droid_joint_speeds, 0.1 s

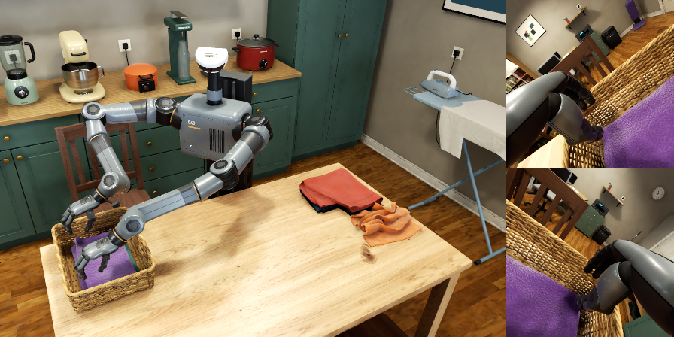R joints 74 72 -98 114 28 -80 120, 621 -294 874, 21 -18 -96, 73 -63 28, 42, tips 17 17 124, 26 76 125, 6 76 124, -15 76 121. L joints 80 15 -86 49 71 -22 23, 765 -116 870, 22 -17 -96, -73 63 -28, 42, tips 17 -18 124, 26 -76 125, 6 -76 125, -15 -76 121. Torso joints 597. Base. Camera 1532 722 1915, -80 -29 -53, -36 93 3

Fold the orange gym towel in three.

[0.11, 0.20, 0.19, 0.30, 0.38, -0.05, -0.18, 0.56, 0.000, 0.000, 0.000, 0.000, 0.000, 0.000, 0.000, 0.000, 0.000, 0.000, 0.000, 0.000, 0.13, 0.34, 0.05, 0.52, 0.04, -0.43, 0.13, 0.56, 0.000, 0.000, 0.000, 0.000, 0.000, 0.000, 0.000, 0.000, 0.000, 0.000, 0.000, 0.000, 0.000, 0.000, 0.000, 0.00]
